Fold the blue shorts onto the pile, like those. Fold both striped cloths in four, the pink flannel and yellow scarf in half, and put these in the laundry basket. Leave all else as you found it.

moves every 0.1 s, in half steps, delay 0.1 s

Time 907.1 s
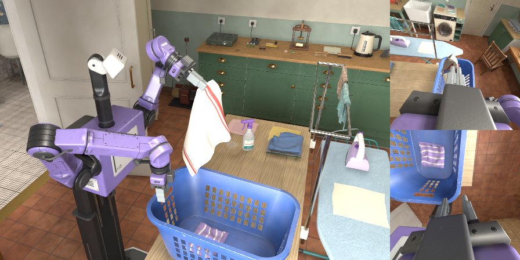C531 R469705472501600505480505402033e388629451 L509619520576553463456500410003e467627615

L497500497 B497500461
B496500454
R498500499 L498500499500502500500 B495500448
L498498499 B495500442
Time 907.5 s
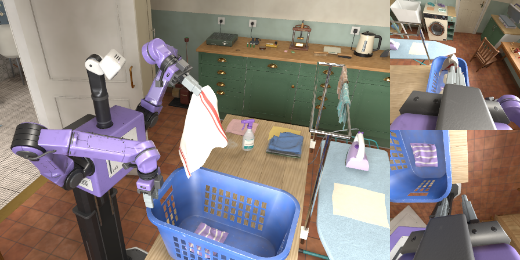C531 R457705464502600505468506405033e373629453 L503619506571553454445500416003e474627605

B495500436
R498500499 B495500431
B494500427
L498500499 B493500423
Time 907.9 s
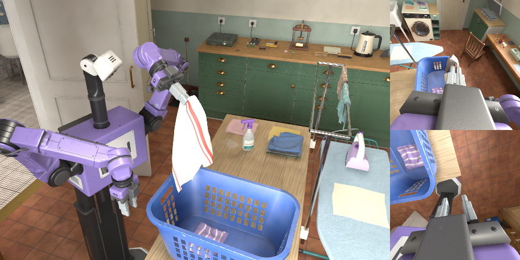C531 R439705456503600505453506412033e357629459 L492619490562553442431500427002e480627594

B493501420
B493501417
B493501417
B493501417
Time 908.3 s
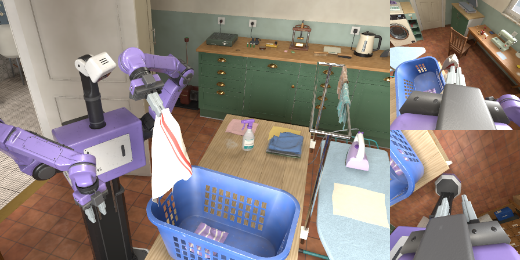C531 R413705450504600504433506426033e333629472 L471619470546553429416500446002e485627574

L500500500 B493501417
B493501418
B494501420
B494501423
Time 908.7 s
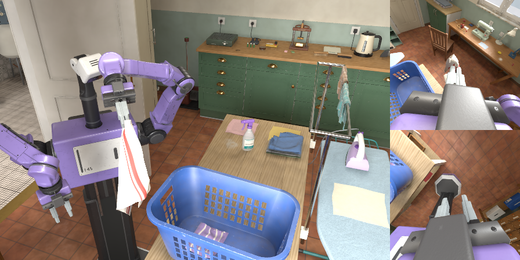C531 R381705450505600503415506447033e309629497 L443619453525553419404500471003e484627547

B494501427
B494501432
B495501436
B495501442
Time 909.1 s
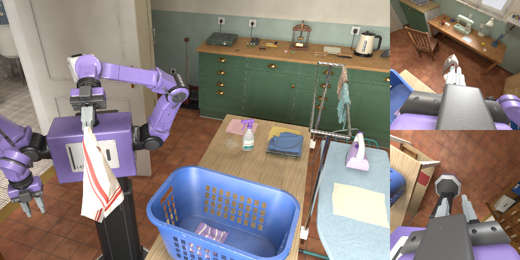C531 R360705456505600502407506465033e299629512 L421619447509553415400500490003e480627534

B496501448
L502500501 B497500455
B497500462
L504500500 B497500469
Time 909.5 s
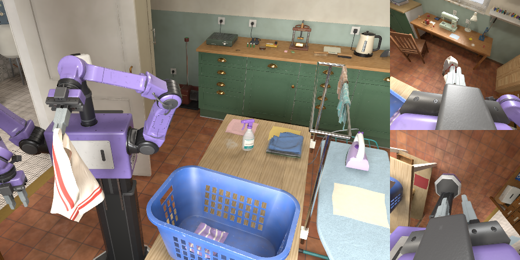C531 R342705465506600501402506482033e292629532 L400619445494553415400500508002e474627519

B498500477
B499500485
R503500499 L503500499
R503500497 B496500498
